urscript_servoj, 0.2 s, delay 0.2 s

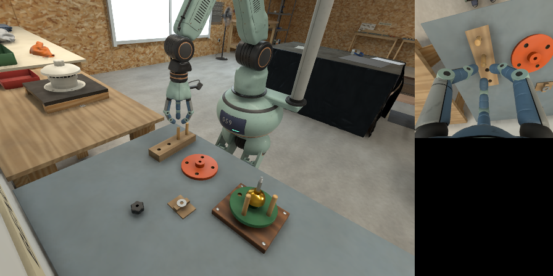R joints 10 16 128 3 29 -61, 351 -63 923, 0 0 -100, 66 75 0, 25, tips 0 -20 146, 18 10 146, -18 10 147. Torso joints 284. Base. Camera 846 460 1312, -67 -51 -55, -65 76 9
servoj([0.1703, 0.2795, 2.2405, 0.0479, 0.4985, -1.0571])
rq_move(210)
set_thumb([0.000, -0.020, 0.146])
set_index([0.018, 0.010, 0.146])
set_middle([-0.018, 0.010, 0.147])
set_torso([0.284])
set_base([0.000, 0.000, 0.0000])

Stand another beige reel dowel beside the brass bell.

servoj([0.1683, 0.3689, 2.2499, 0.0583, 0.3998, -1.0669])
set_thumb([0.000, -0.020, 0.145])
set_middle([-0.017, 0.010, 0.147])
